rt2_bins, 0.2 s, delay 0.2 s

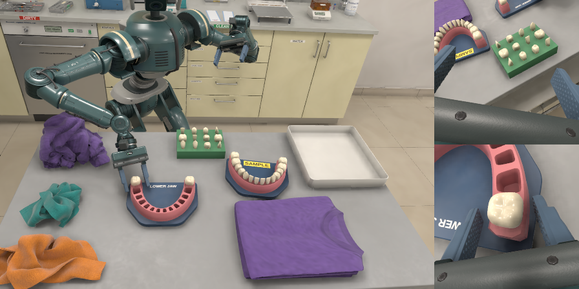R 454 -492 40, 66 -31 -68, -43 -90 -1, 58. L 372 73 275, 36 -82 -44, -90 -18 -39, 110. Base. Camera 1112 -986 870, -45 64 -62, 77 63 8

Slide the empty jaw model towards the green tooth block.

0 131 126 127 129 133 117 134 128 128 128 128 128 128 0 128 128 128
